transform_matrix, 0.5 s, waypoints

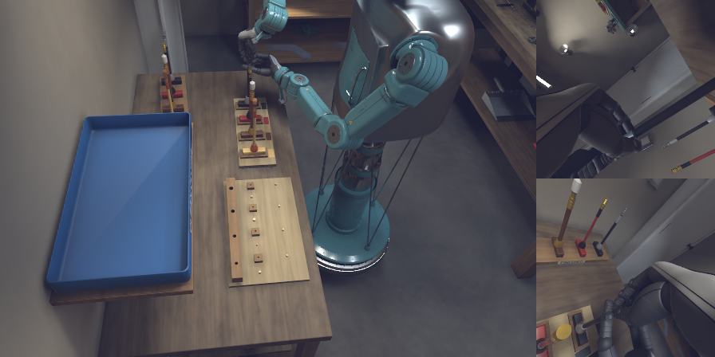R 436 -206 233, 0 2 -100, 59 -81 -1, 1, tips 15 39 124, 23 52 125, 7 58 125. L 438 -227 203, 97 -26 0, 26 96 -11, 3, tips 12 -22 126, 20 -39 111, 5 -41 111. Base. Camera 536 1050 1104, -10 -63 -77, -99 11 4
right matrix: 0.806 0.591 0.002 0.436 0.591 -0.806 0.017 -0.206 0.012 -0.012 -1.000 0.233; gripper: 0.001; thumb: 0.015 0.039 0.124; index: 0.023 0.052 0.125; middle: 0.007 0.058 0.125
left matrix: -0.029 0.259 0.965 0.438 -0.109 0.959 -0.261 -0.227 -0.994 -0.113 0.000 0.203; gripper: 0.003; thumb: 0.012 -0.022 0.126; index: 0.020 -0.039 0.111; middle: 0.005 -0.041 0.111
base: 0.000 0.000 0.000

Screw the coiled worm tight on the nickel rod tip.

right matrix: 0.965 0.261 0.002 0.436 0.261 -0.965 0.003 -0.207 0.003 -0.002 -1.000 0.233; gripper: 0.000; thumb: 0.016 0.048 0.121; index: 0.024 0.052 0.125; middle: 0.006 0.050 0.122
left matrix: -0.030 0.257 0.966 0.438 -0.108 0.960 -0.259 -0.226 -0.994 -0.112 -0.001 0.203; gripper: 0.000; thumb: 0.012 -0.047 0.120; index: 0.021 -0.030 0.104; middle: 0.004 -0.034 0.106
